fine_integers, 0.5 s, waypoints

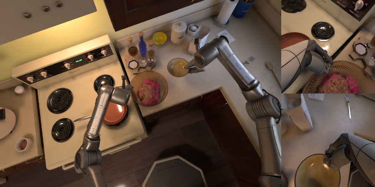R 757 -232 121, 30 51 -81, -6 -84 -54, 0, tips 17 43 133, 24 55 135, 6 54 134, -11 49 130. L 742 124 81, 30 -61 -74, -36 -79 50, 0, tips 17 -43 134, 26 -56 135, 5 -57 135, -11 -55 131. Camera 375 67 929, 35 1 -94, -24 -97 -9
75724,-23172,12080,-25469,1922,-3674,0,1742,4303,13287,2439,5524,13484,615,5444,13440,-1098,4913,13011,74176,12376,8091,24496,-3462,5512,0,1727,-4260,13371,2588,-5595,13482,537,-5674,13496,-1082,-5492,13120

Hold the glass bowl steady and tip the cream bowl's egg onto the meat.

75256,-27617,5345,-25143,6143,-4835,0,947,7430,11683,2068,3701,12586,576,4414,12892,-1076,4638,12924,74143,12342,8187,24474,-3431,5504,0,1028,-7663,11564,2078,-3821,12587,563,-4664,12959,-1114,-5005,12879
